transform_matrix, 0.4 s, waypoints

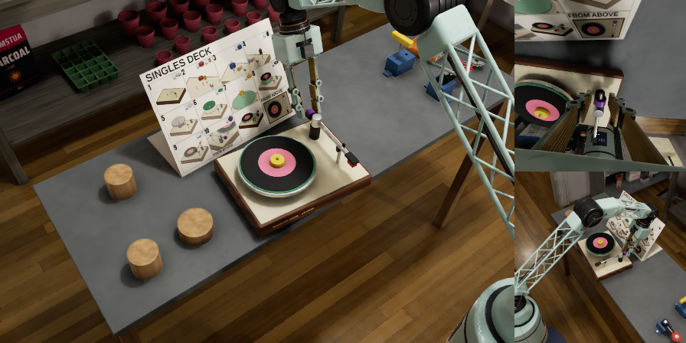R 839 4 141, -42 4 -91, -10 -99 0, 43. Camera 0 806 1207, 52 -38 -76, -58 -81 1
matrix: 0.901 -0.101 -0.422 0.839 -0.094 -0.995 0.039 0.004 -0.423 0.005 -0.906 0.141; gripper: 0.043

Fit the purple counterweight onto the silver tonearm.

matrix: 0.901 -0.101 -0.422 0.856 -0.094 -0.995 0.038 0.002 -0.423 0.005 -0.906 0.188
